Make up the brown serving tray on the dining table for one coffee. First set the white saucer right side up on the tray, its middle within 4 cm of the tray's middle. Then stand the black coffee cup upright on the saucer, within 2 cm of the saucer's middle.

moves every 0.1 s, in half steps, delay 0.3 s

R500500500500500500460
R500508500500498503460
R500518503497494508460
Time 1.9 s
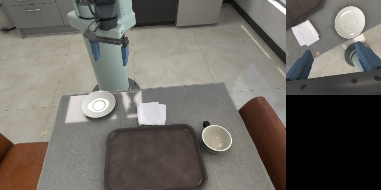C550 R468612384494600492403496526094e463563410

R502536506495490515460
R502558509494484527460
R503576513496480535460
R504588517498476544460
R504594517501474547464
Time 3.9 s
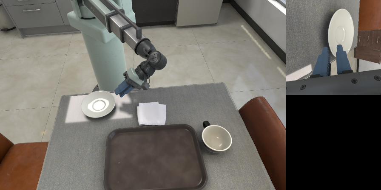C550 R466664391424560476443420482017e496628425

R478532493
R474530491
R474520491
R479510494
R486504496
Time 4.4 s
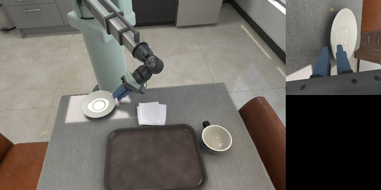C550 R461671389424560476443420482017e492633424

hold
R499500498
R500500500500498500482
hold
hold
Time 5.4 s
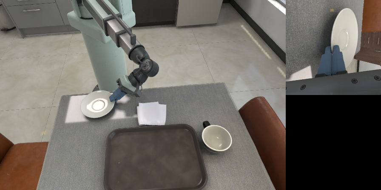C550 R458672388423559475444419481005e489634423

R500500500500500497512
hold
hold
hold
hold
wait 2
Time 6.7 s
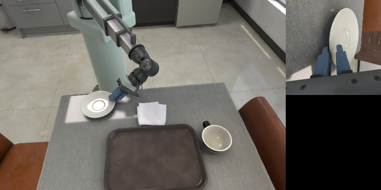C550 R459671388424560475443420481016e489633424

R526484509478512493500
R519484507467518489500
R514482509456524483500
R508482509450528480500
R505484509449528478500
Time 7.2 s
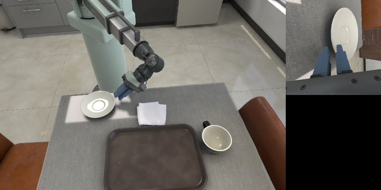C550 R465668390425560472437422500016e494630427

R503484513448530477500
R500486516449530475500
R499488514451528474500
R498490515451530471500
R496490517450530470500
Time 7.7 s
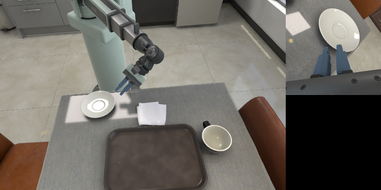C550 R466663394430560462430454555016e493626435

R496492517450530470500
R495494518451530468500
R492494518454530466500
R490496516454528466500
R489498515456528464500
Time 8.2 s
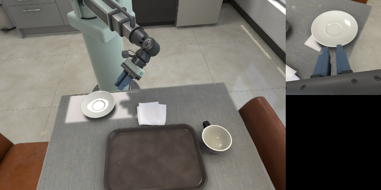C550 R466661398435560453442501582016e488624445

R488502516457530463500
R488504513457530463500
R488506511457530460500
R487508509459530459500
R486512505462528459500
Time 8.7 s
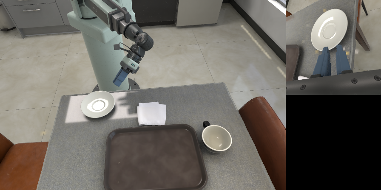C550 R462661403442560444480556580016e481624454

R487514501463528458500
R489512496467526462500
R492512494472522468500
R495510494480516475500
R497506497488510484500
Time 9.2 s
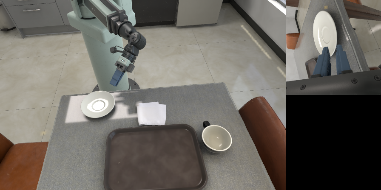C550 R459664403449560438521578559016e474626459

R497502500495504494500
R500500500499502498500
hold
hold
R496508495
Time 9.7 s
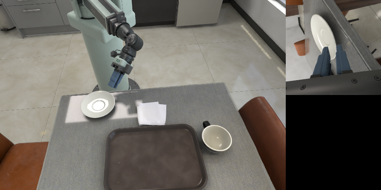C550 R458665402451560436536580548016e472627459

R492516488500502500500
R487524479500504500500
R483528475500504500500
R482524476500504500500
R484516479
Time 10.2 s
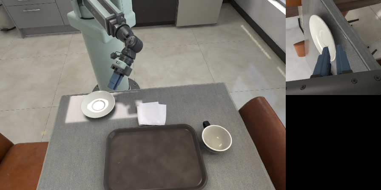C550 R456668400451560437537580547016e471630457

R490506485
R492502491
hold
hold
R500500500500500500483
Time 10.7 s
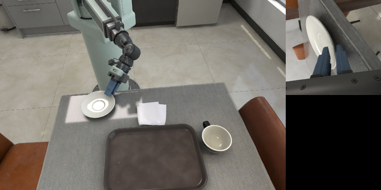C550 R453672395449560438538580547016e469633452

hold
hold
hold
hold
hold
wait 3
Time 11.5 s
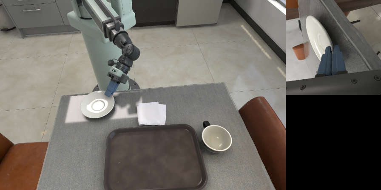C550 R453672394449559438538580546004e469633451

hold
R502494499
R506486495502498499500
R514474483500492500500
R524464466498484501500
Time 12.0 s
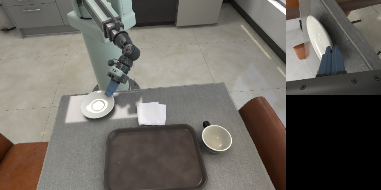C550 R453672394449560438538580546004e469633451

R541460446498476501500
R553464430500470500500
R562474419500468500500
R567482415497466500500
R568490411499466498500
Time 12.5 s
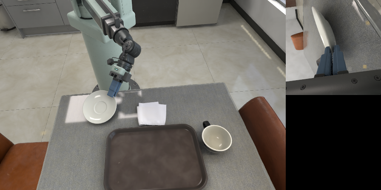C550 R462663383461560430529580553009e472626445

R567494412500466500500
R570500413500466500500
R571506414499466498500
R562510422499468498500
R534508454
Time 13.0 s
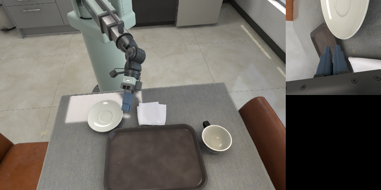C550 R480660359485560422511580559000e477624426

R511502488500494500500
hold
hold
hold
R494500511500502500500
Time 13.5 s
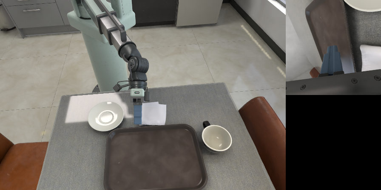C550 R489661349497560420503580560000e479625417

R485500526500506500500
R472498551500510500500
R461496571500512500518
R453496586500516500500
R445498595498520501500
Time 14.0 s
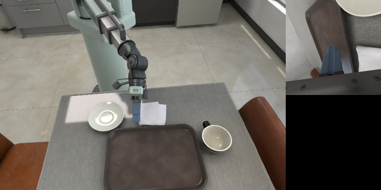C550 R485661357493560420506580560000e478625423

R442500598498520501500
R444504594500518500500
R446510579500516500500
R452518558500514500500
R462520539501512502500
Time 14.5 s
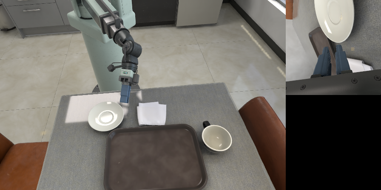C550 R471661380480559422515581557018e470625447

R478514517501508502500
R490508506
R497504500
hold
hold
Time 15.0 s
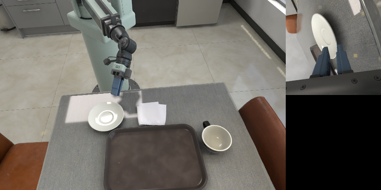C550 R462665389473559424520581556018e466627454

R498506494
R495516488
R493524480
R489528472
R489524472
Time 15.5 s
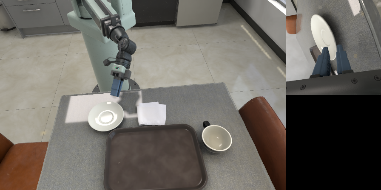C550 R462667388473559424520580556018e465629453

R492516475
R494506481
R496502490
hold
hold
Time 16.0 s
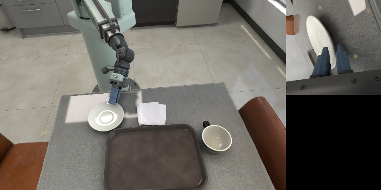C550 R459672381473559424520581556018e464633447

R500500500499500498482
hold
hold
hold
hold
hold
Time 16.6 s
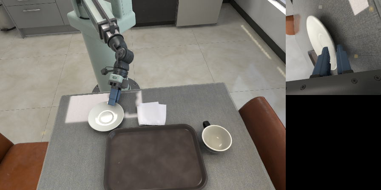C550 R459672381473559424520581556014e463634446

hold
hold
R502494499
R505488496503498500500
R512474484500492500500
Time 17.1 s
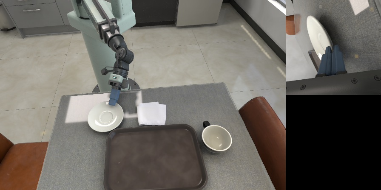C550 R459672381473559424520581555004e463634446

R522462470498484501500
R539458453498478501500
R551460437499474498500
R559472427499470498500
R564480421497468500500
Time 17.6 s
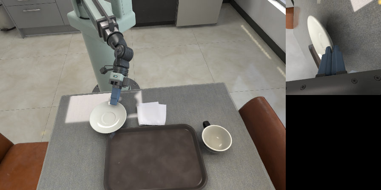C550 R465664374482560422514580558004e464627441

R567490418497470500500
R568498420498470501500
R568508420498468501500
R563518424499470498500
R556526433499472498500
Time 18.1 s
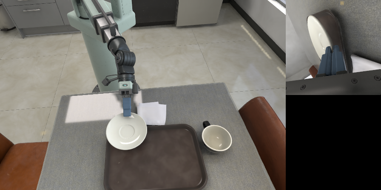C550 R483660353505560420496580560004e469624421

R545528448497476500500
R529524467497482500500
R514520483500490500500
R505510493
R502502499
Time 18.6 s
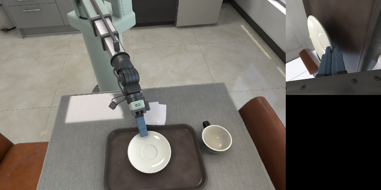C550 R497667336525560424482580557004e473630403

R501498502499500498500
hold
R500498500497500500500
hold
hold
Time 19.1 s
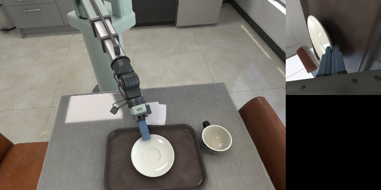C550 R497668335526560424482580557004e473631402

R498506501
R498512501
R500512500
R500510500
R500506500
